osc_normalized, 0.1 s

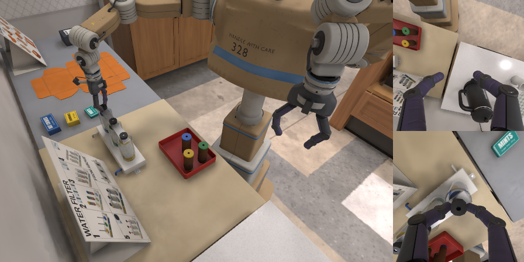R 415 -517 178, 0 0 -100, -86 -51 0, 24, tips 0 -20 145, 0 20 146. L 405 237 463, 0 0 -100, -1 100 0, 54, tips 0 35 146, 0 -35 147. Base. Camera 871 255 888, -58 -37 -72, -56 82 4

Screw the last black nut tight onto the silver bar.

[0.000, 0.000, 0.000, 0.002, 0.008, -0.316, 0.85, 0.000, 0.000, 0.000, 0.000, 0.000, 0.000, 0.000, 0.000, 0.000, 0.000, 0.000, 0.000, 0.15, 0.000, 0.000, 0.000, 0.000, 0.000, 0.000, 0.000, 0.000, 0.000]
